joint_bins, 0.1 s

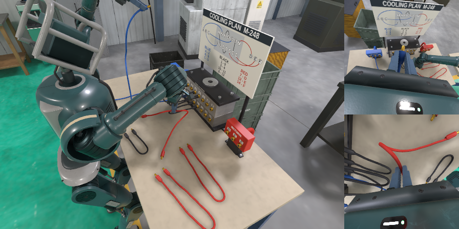R joints 122 3 -130 86 -45 60 107, 453 5 143, -6 5 -100, -75 -66 1, 7. L joints 147 54 -81 99 -76 91 34, 398 223 599, 78 -25 -58, -32 -95 -2, 16. Torso joints 412. Base. Camera 105 -694 808, 32 67 -67, 90 -43 1

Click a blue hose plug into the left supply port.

117 132 130 125 118 127 128 10 128 128 128 128 128 128 128 1 128 128 128 128
